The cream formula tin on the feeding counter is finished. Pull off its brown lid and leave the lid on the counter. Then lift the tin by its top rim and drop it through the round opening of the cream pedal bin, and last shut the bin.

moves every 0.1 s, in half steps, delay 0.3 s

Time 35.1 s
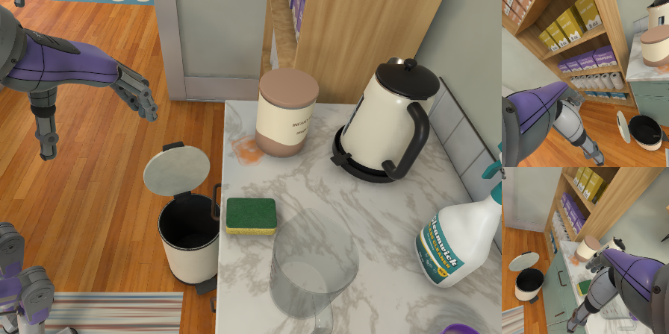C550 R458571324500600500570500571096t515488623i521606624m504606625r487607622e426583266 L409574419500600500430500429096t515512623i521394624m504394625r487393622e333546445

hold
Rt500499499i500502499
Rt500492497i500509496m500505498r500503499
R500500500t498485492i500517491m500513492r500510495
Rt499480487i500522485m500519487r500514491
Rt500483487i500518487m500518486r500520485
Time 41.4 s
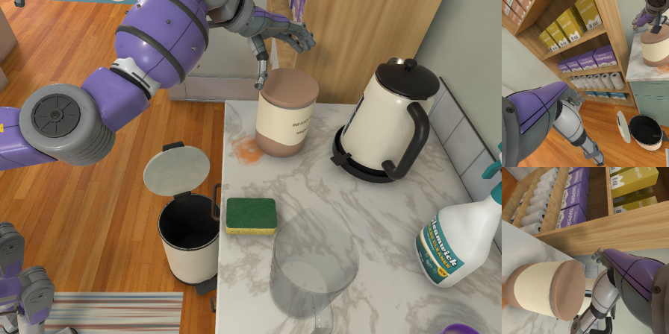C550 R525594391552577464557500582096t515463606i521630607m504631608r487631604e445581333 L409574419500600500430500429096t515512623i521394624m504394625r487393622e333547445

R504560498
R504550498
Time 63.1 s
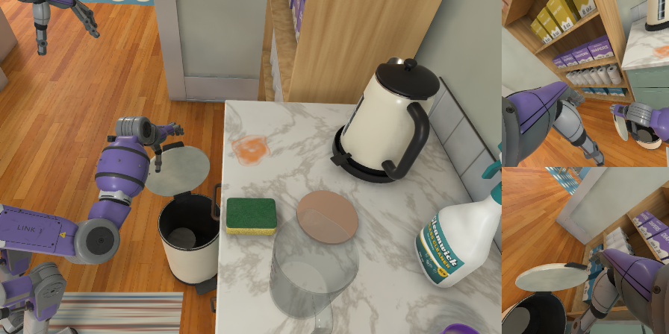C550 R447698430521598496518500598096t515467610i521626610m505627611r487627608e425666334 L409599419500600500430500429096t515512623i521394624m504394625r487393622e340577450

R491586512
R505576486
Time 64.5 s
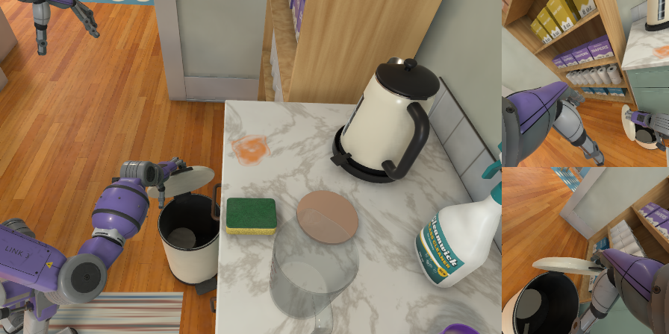C550 R451720408521598497518499598096t515467610i521626610m504627611r487627608e422669315 L409599419500600500430500429096t515512623i521394624m504394625r487393622e340577450

R493462440
R476430457
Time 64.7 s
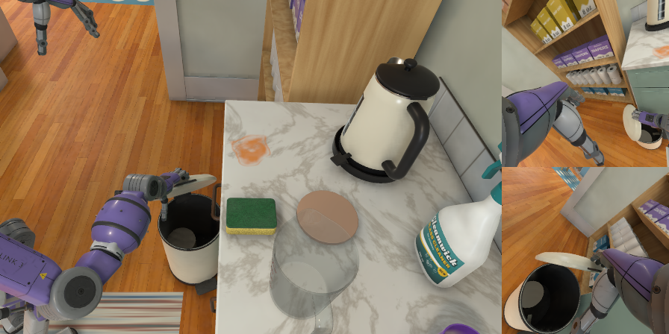C550 R454723399521598497518499598096t515467610i521626610m504627612r487627608e422668307 L409599419500600500430500429096t515512623i521394624m504394625r487393622e340577450

R472424469
R479442481
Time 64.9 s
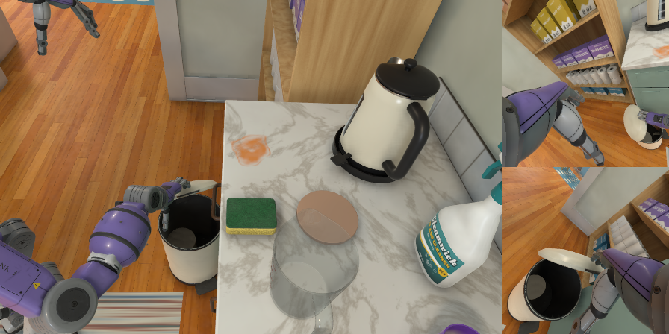C550 R455722392521598497518499598096t515467610i521626610m504626612r487627608e423665300 L410599419500600500430500429096t515512623i521394624m504394625r487393622e340577450

R490470492
hold
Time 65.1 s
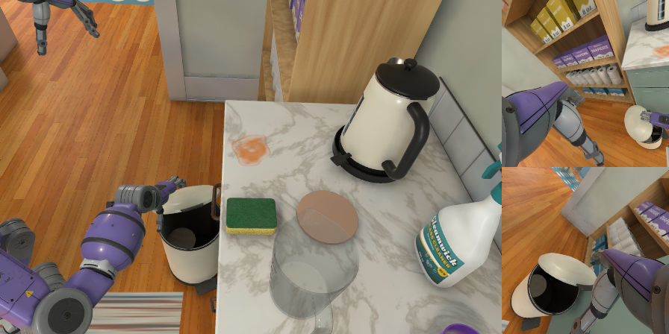C550 R452714388521598497518499598096t515467610i521626610m504626612r487627608e424661294 L409599419500600500430500429096t515512623i521394624m504394625r487393622e340577450

hold
hold
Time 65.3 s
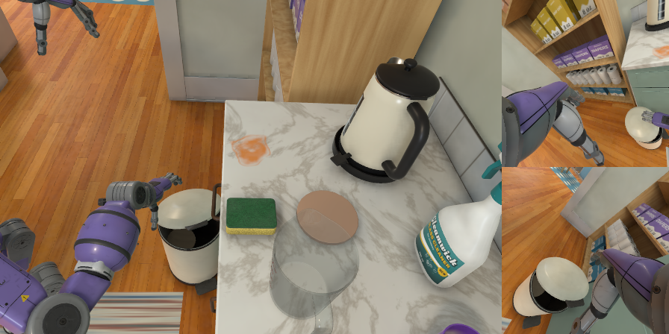C550 R450709386521598497518499598096t515467610i521626610m504626612r487627608e424658290 L409599419500600500430500429096t515512623i521394624m504394625r487393622e340577450

hold
hold
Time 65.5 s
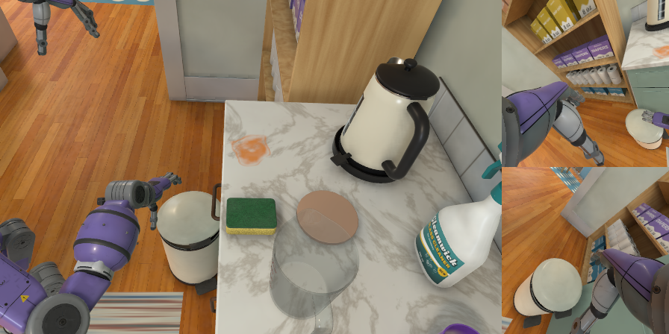C550 R450709386521598497518499598096t515467610i521626610m504626612r487627608e425658290 L409599419500600500430500429096t515512623i521394624m504394625r487393622e340577450

hold
hold
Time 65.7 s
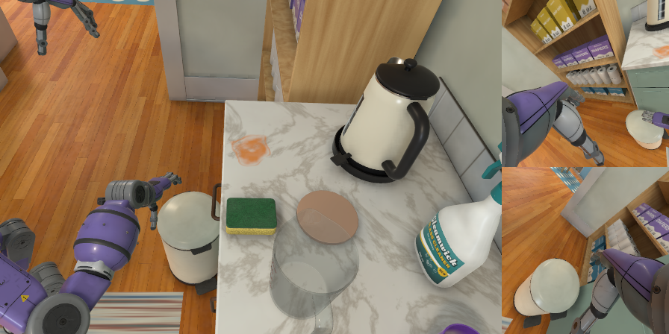C550 R450709386521598497518499598096t515467610i521626610m504626612r487627608e425658290 L409599419500600500430500429096t515512623i521394624m504394625r487393622e340577450

hold
hold
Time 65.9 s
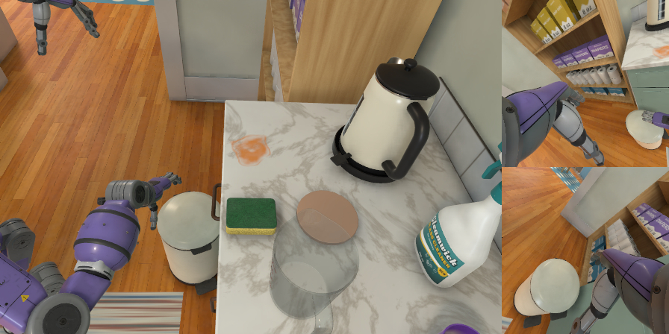C550 R450709386521598497518499598096t515467610i521626610m504626612r487627608e425658290 L409599419500600500430500429096t515512623i521394624m504394625r487393622e340577450

hold
hold
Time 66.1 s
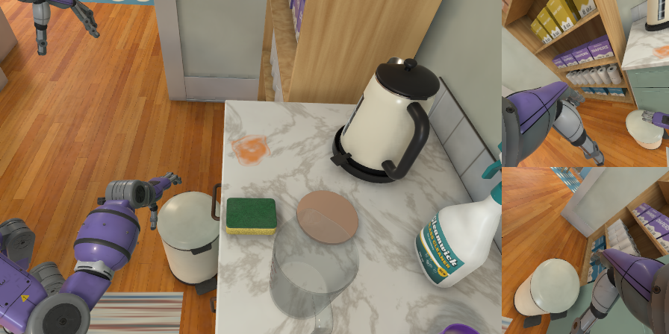C550 R450709386521598497518499598096t515467610i521626610m504626612r487627608e425658290 L409599419500600500430500429096t515512623i521394624m504394625r487393622e340577450

hold
hold
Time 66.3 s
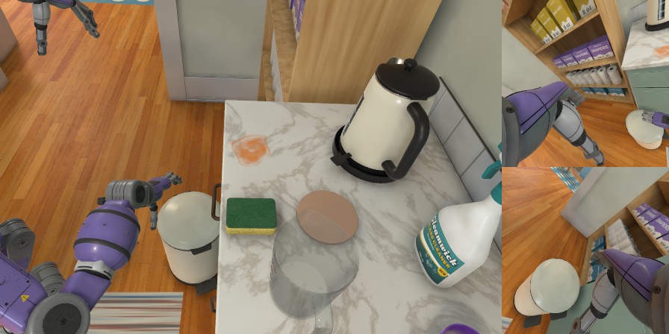C550 R450709386521598497518499598096t515467610i521626610m504626612r487627608e425658290 L409599419500600500430500429096t515512623i521394624m504394625r487393622e340577450

done
